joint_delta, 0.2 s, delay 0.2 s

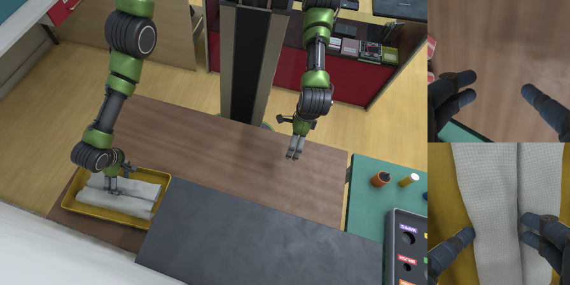R joints 10 28 36 -5 -88 -12, 567 -306 42, 27 2 -96, 96 5 27, 51, tips 0 -35 145, 12 33 147, -12 33 147. L joints 8 -28 108 -2 -93 -8, 300 246 97, 44 0 -90, -90 1 -44, 49, tips 0 34 145, 12 -33 146, -12 -33 147. Torso joints 833. Base. Camera 763 120 902, -45 -16 -88, -29 96 -2

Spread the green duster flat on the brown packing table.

R504413705505409487501i500501499m500501500 L500500500500500500501t500500500i500500500 B500500500
